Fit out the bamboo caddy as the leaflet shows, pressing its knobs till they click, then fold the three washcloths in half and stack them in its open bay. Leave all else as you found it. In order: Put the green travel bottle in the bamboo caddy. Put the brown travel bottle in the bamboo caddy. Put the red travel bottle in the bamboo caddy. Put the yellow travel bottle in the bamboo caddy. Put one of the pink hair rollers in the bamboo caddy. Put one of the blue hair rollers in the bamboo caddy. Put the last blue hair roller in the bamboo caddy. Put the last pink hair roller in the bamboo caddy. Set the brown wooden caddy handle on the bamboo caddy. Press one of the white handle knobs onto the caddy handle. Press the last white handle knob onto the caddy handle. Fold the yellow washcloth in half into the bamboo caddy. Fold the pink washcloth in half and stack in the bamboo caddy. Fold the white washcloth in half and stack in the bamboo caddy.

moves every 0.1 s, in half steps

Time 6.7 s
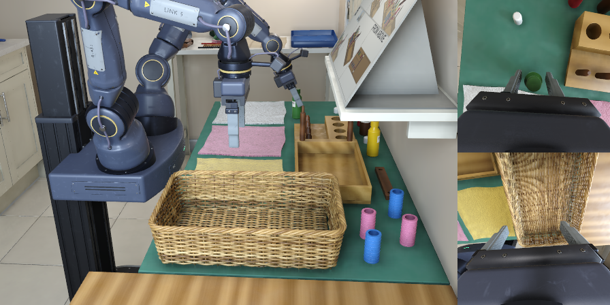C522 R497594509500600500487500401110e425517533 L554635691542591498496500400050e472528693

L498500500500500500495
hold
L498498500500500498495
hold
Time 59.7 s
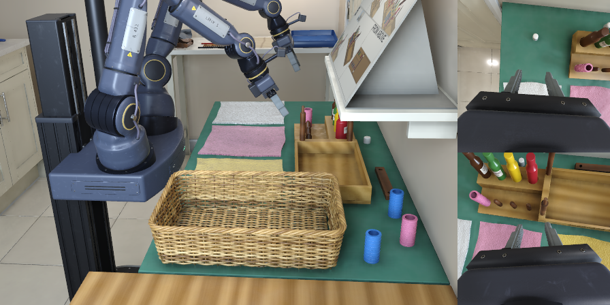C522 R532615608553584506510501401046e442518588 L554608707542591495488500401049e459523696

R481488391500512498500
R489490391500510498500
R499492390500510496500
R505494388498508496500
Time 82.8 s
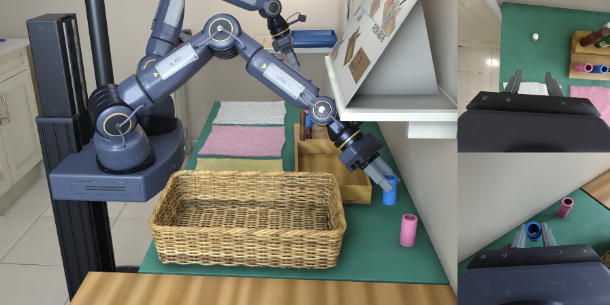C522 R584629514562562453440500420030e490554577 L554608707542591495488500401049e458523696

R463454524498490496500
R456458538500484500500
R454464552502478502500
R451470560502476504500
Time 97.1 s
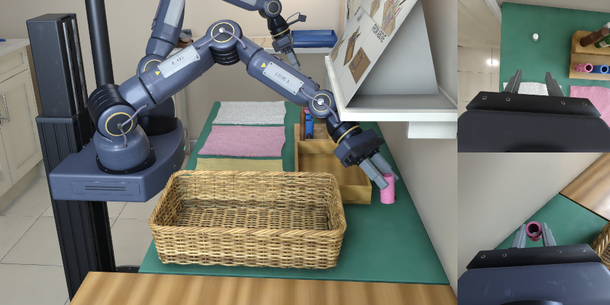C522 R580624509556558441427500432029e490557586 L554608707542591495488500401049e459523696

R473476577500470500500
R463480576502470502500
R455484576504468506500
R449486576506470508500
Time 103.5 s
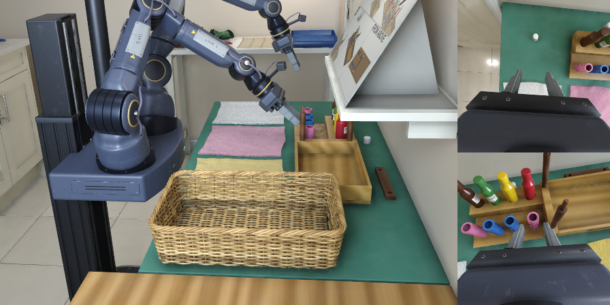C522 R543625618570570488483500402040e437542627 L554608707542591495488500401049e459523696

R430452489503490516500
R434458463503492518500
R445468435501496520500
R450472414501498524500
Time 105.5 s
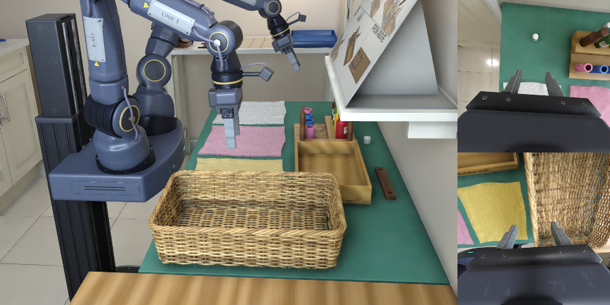C522 R494604525504600500488501401070e423513548 L554608707542591495488500401049e459523696

R479492443499500512500
R487496471
R494498492
hold
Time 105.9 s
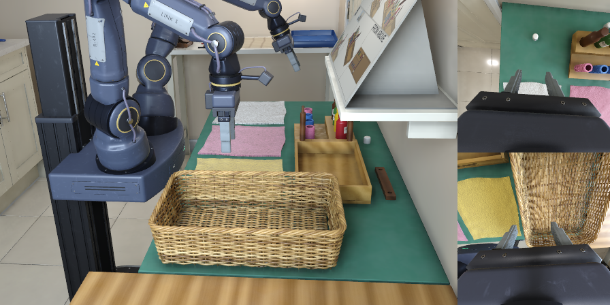C522 R492604520500600500488500401070e426513548 L554608707542591495488500401049e459523696

hold
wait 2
R500500500
hold
hold
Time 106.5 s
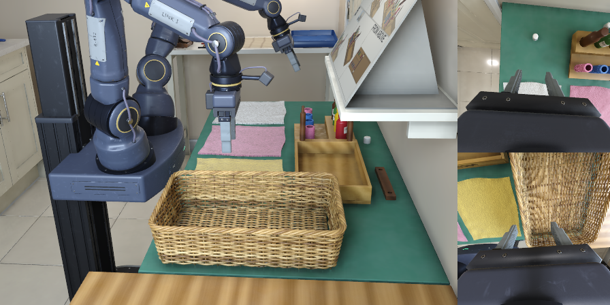C522 R492604520500600500488500401070e426513548 L554608707542591495488500401049e459523696

hold
R498494500 L498494500
R498482500e504484502 L498482500e500486504
R498466500e506466504 L498466500e500468504
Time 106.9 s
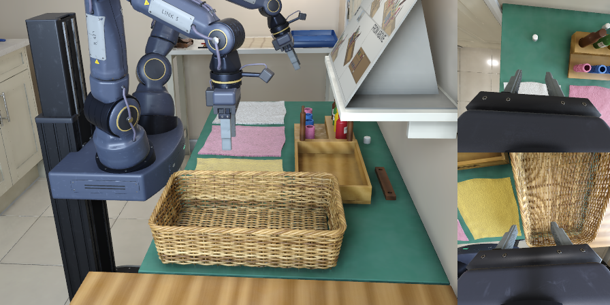C522 R492601520500600500488500401070e426512548 L554605707542591495488500401049e459522696

R498454500e502456502 L498452500e500456500
R496448500e496458496 L498446498e498456498
R496448500e496458496 L498448498e498458500
R498454500e502458500 L498454500e500458500
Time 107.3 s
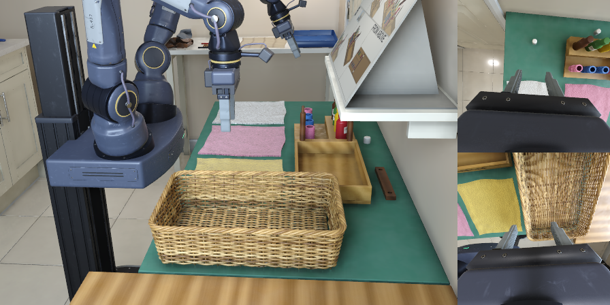C522 R492591520500600500488500401070e425503548 L554594707542591495488500401049e458512696

R498458500e504458502 L498458502e502458500
R498458500e504458502 L498458500e502458500
R498464500e508458504 L498464500e504458500
R498480500e512468507 L498478500e506470502
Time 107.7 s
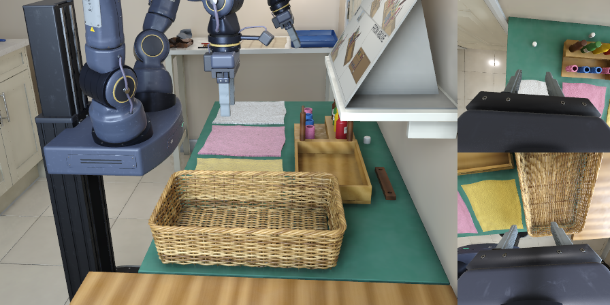C522 R492583520500600500488500401070e426492549 L554586707542591495488500401049e459502697

Re508486504
hold
L496498498
hold
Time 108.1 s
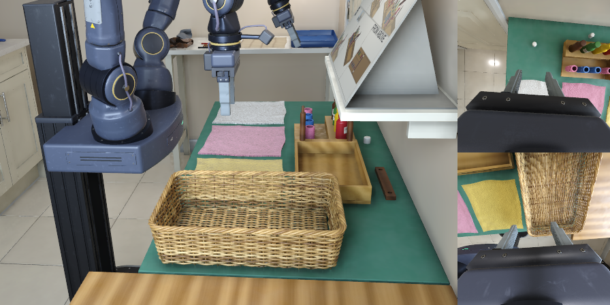C522 R492583520500600500488500401070e426492549 L554586707542591495488500401049e459502697

hold
hold
B502499500
B504498500
B506497500
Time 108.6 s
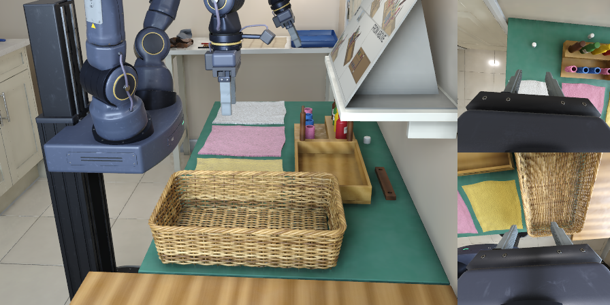C522 R493583519500600500488500401070e427492548 L555586706542591495488500401049e459502696

B507496500
L498498500 B508496500
B508495500
B508495500
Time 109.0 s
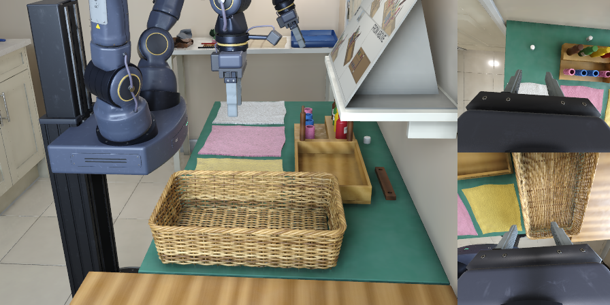C522 R497583517500600500488500401070e430492546 L558587704542591495488500401049e462502694

B509495500
B508496500
B507496500
B505497500
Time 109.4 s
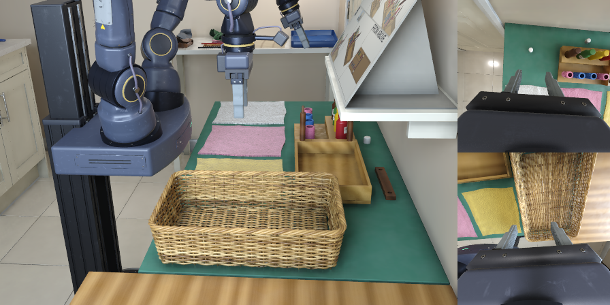C522 R500583515500600500488500401070e433492544 L561587702542591495488500401049e465502692

B504498500
hold
hold
hold
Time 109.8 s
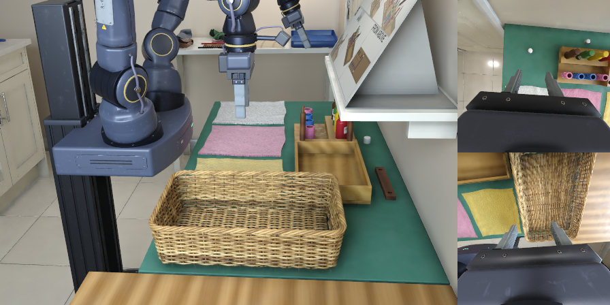C522 R500583514500600500488500401070e434492543 L562586701542591495488500401049e466502691

hold
hold
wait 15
B498500500
B492500500
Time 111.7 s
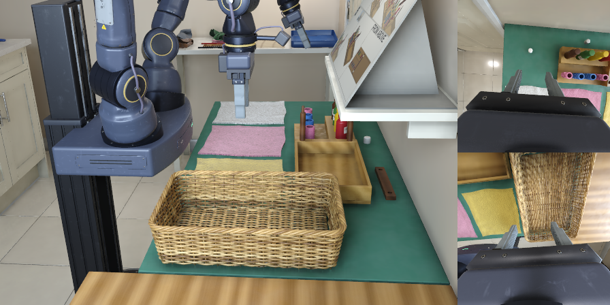C522 R500583514500600500488500401070e434492543 L562587701542591495488500401049e466502691

B485500500
B486500500
B493500498
B498499490
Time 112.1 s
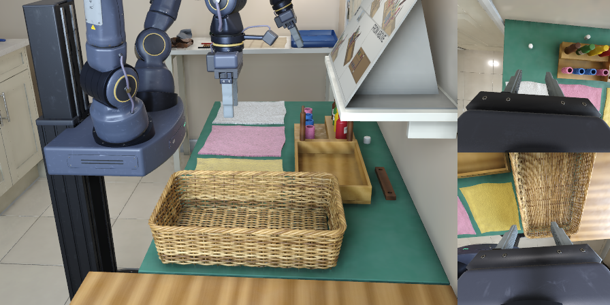C522 R494582515501600500488500401070e429492544 L556586702542590495488500401049e461502692

B498499477
B497498464
B495497452
B494496442
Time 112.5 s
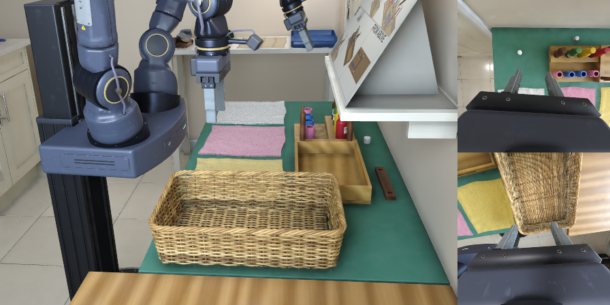C522 R484582507500600500478500402070e421492542 L564586686541591491478500403049e468502686

B494496433
B493495427
B493495423
B493495423
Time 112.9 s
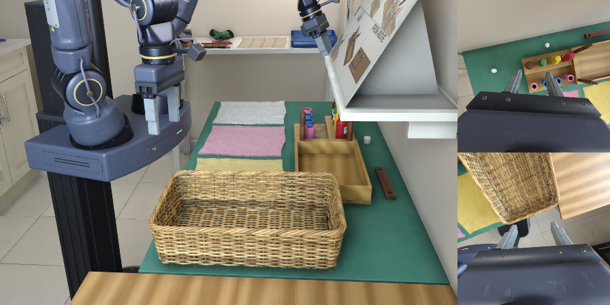C522 R457583492500600500458500409070e403492540 L573587651538591482458500409049e479502671

B493496426
B493496431
B494496439
B495496449
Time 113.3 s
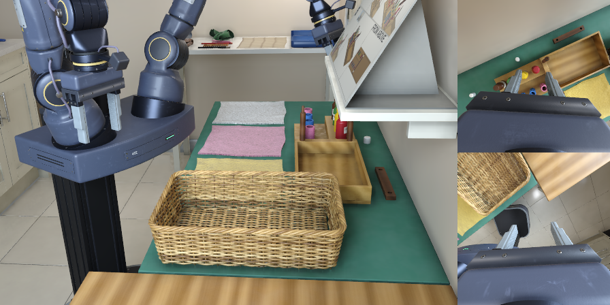C522 R428583485500600500440500420070e385492542 L574586616534591475440500420049e487502655

B496497459
B497498470
B499499484
hold
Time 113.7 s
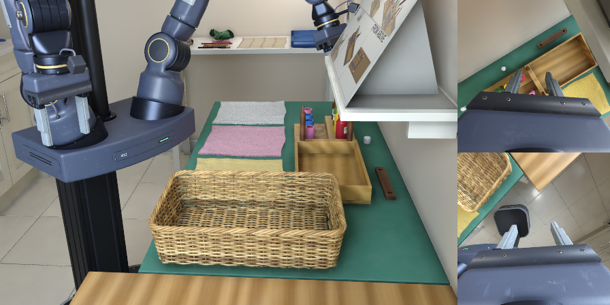C522 R415583483500600500433500426070e378492544 L573586600532591472433500426049e489502647

hold
hold
hold
L496500498
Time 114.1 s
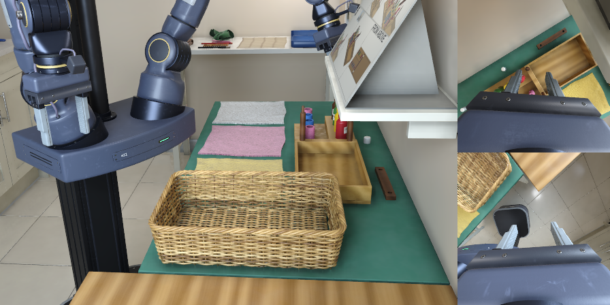C522 R415583483500600500433500426070e378492544 L573586600531591472433500426049e489502647

L493510488496500496500
L487522473490498490497
L480536457485498481500
L472546445481498477500
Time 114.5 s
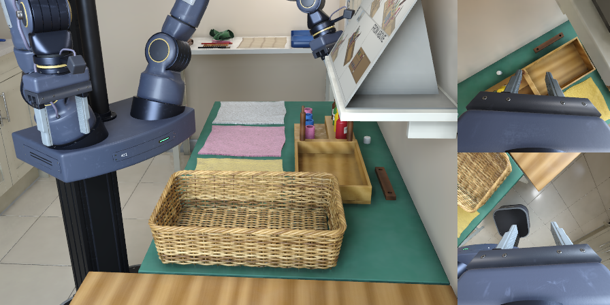C522 R415583483500600500433500426070e378492544 L571591595538586467434500425049e489501647

L471550439479498477500
L473550437479498477496
L483550431485500481500
L495548428489504487500
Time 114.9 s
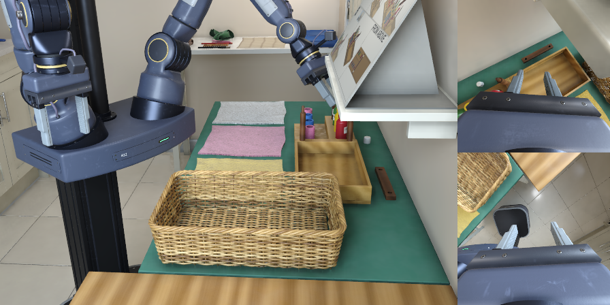C522 R415582483500600500433500426070e378492544 L566603581551574456435500424043e493504642

L503546424490508492500
L507546426492510492500
L509546430494512494500
L515546435496514496500
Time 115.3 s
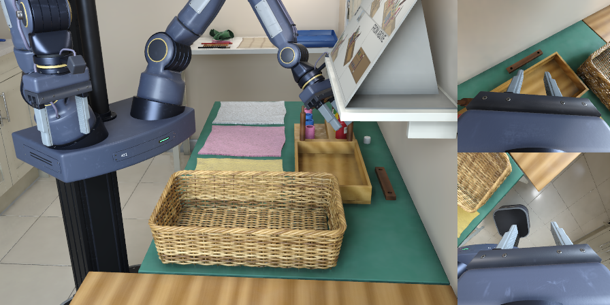C522 R415583483500600500433500426070e378492544 L567613565552568448429500429043e505512633

L526544449500522498500
L536544462502528500500
L541540472502530502500
L543540474502532502500
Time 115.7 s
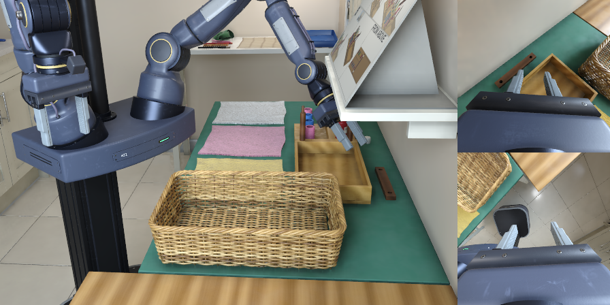C522 R415583483500600500433500426070e377492544 L574623555541569440417500444043e518528636

L547534480504532502500
L549528486508530502500
L548522490510530504500
L544518490510528504500
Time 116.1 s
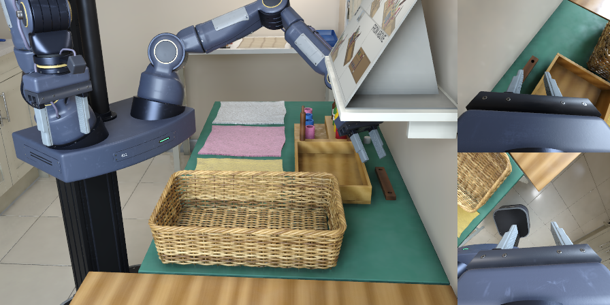C522 R415582483500600500433500426070e377492544 L585630551525573437407501464043e528549643

L536514494508522502500
L522508495506514502500
L512504499504508500500
L504500498502504500500
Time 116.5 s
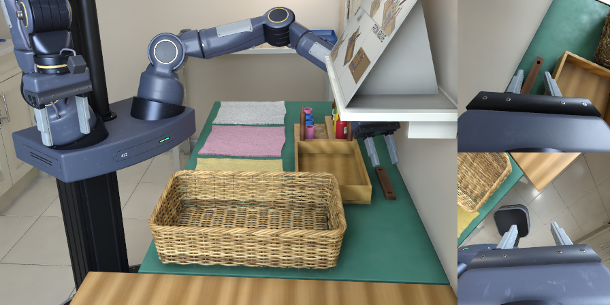C522 R416583483500600500433500426070e377492544 L591633550516577438403500476043e531559639

hold
hold
hold
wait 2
L496498500
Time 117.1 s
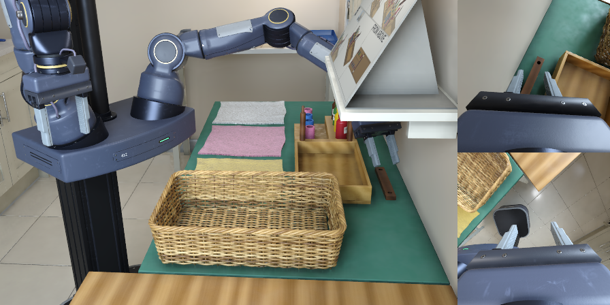C522 R415583483500600500433500426070e377492544 L591633549515577438403500476043e531559639

L496498498
hold
hold
hold
L498504502
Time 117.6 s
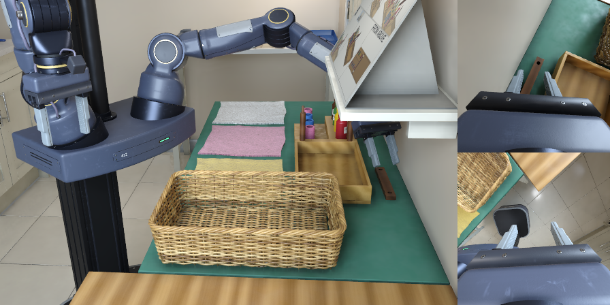C522 R415583483500600500433500426070e377492544 L591633549515577438403500476043e531559638

L500512504502502500500
L502524508506504500500
L502528508508504502500
L502530508506504502500
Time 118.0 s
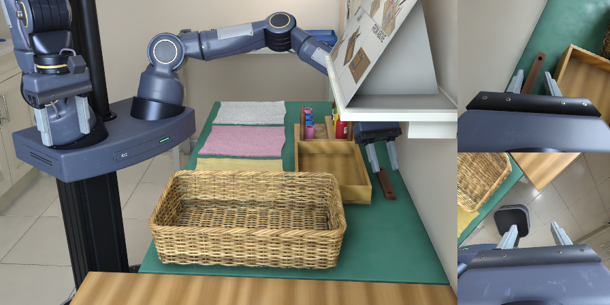C522 R415583483500600500433500426070e377492544 L591638550513579441402500479043e531562637

L502528506506504500500
L502524504
L498520502
L498520502500500500500
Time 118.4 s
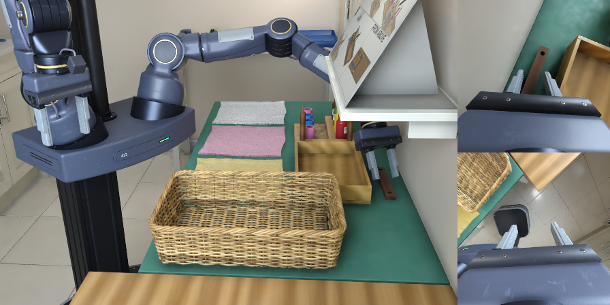C522 R415583483500600500433500426070e377492544 L592644551512581442402500480043e532566635

L498518502
L498514500
L500508500
L498504500
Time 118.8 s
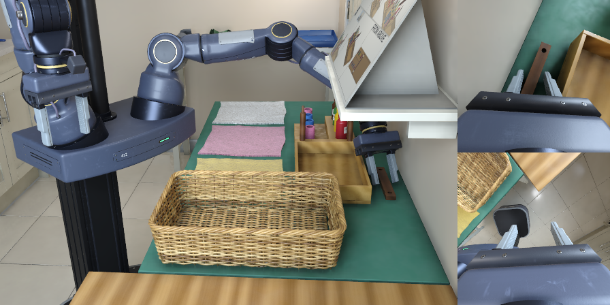C522 R415583483500600500433500426070e377492544 L592647551512581442402500480043e532569634

hold
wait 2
L498498500500500500493
hold
L498498500500500500493
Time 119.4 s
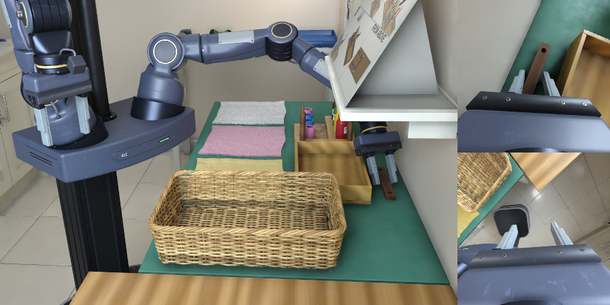C522 R415583483500600500433500426070e377492544 L592647551512581442402500480036e532569634

L498498502500500500493
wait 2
L498498500500500500493
hold
L498498500500500500493
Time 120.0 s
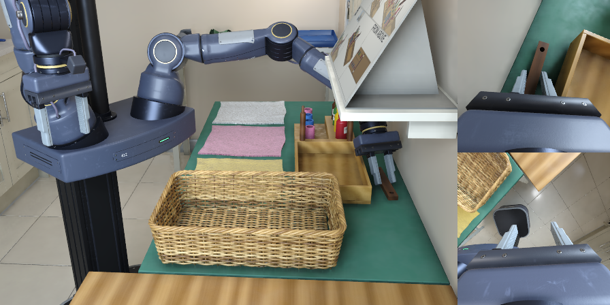C522 R415583483500600500433500426070e377492544 L592647551511581442402500480029e532569634

hold
L498498500500500500493
hold
L498498500500500498493
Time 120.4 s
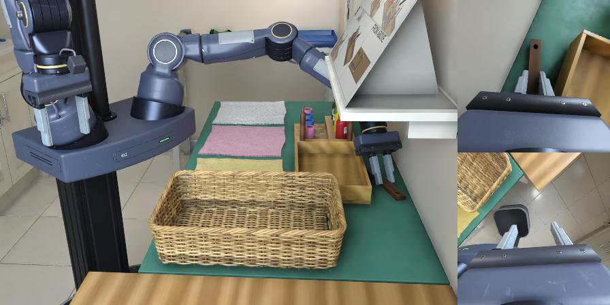C522 R415583483500600500433500426070e377492544 L592647551511581442402500480023e532569634

hold
L498498502500500500500
hold
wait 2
L498488500
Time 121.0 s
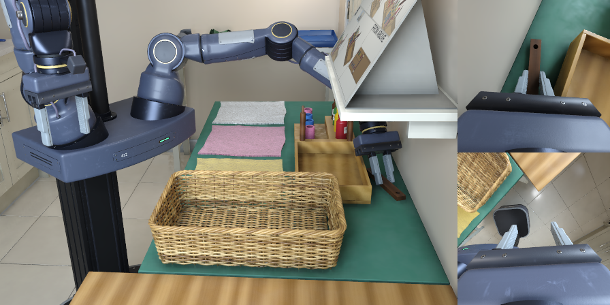C522 R415583483500600500433500426070e377492544 L592647551512581442402500480023e532569634

L496478498
L496464496498498500500
L496456496
L496452494496498498500
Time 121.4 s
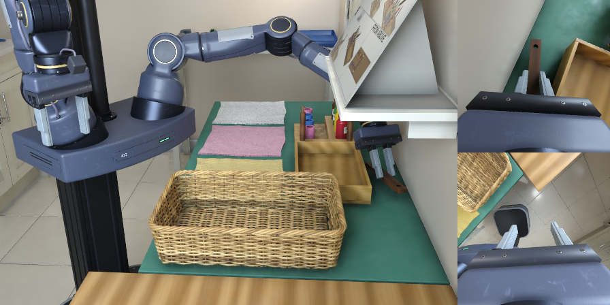C522 R415583483500600500433500426070e377492544 L592641550512580442402500479023e532564635

L494452494496498498500
L490458498496494498500
L484462499496490498500
L472472503494482498500
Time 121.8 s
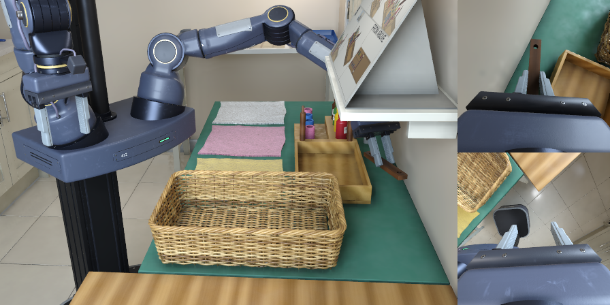C522 R415583483500600500433500426070e377492544 L590632549516578440403501475023e530556638

L460480506492474498500
L454488508492472498500
L450488508492470496500
L452490508492472496500
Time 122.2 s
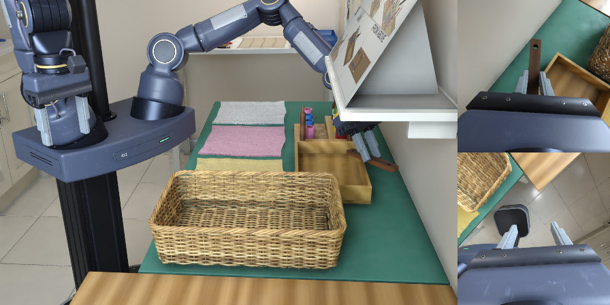C522 R415583483500600500433500426070e378492544 L581629551530574440410501456023e525541639

L450488510492470498500
L451488518496470500500
L453484526500470500500
L455484532502470502500
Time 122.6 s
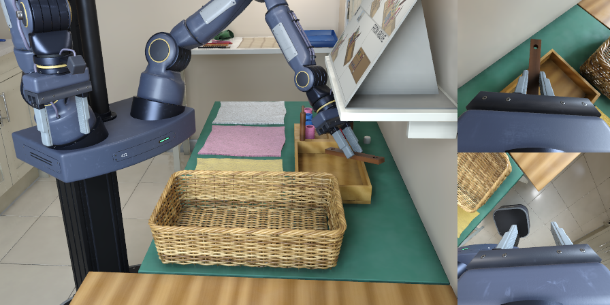C522 R415583483500600500433500426070e378492544 L570627554543572446422500437023e515524626

L454484536504468504500
L454484540506468504500
L456482540506470504500
L460480542506470504500
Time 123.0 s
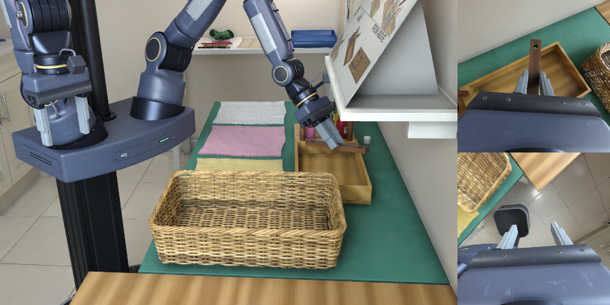C522 R415583483500600500433500426070e378492544 L561623563552575459439499421023e500512613

L464476546506468506500
L474466553506470506500
L485460557504470506500
L493454560504470508500
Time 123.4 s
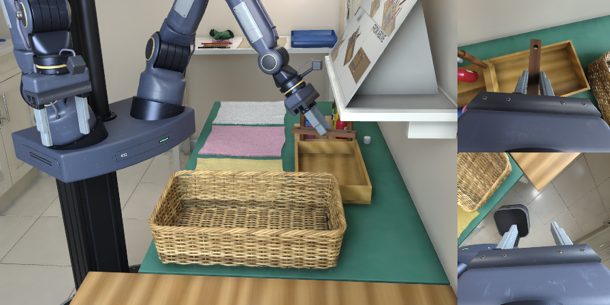C522 R415583483500600500433500426070e378492544 L556616574557578473458500409023e485504608

L495454562504470508500
L501460560504472506500
L509466560502476504500
L521476559502480502500
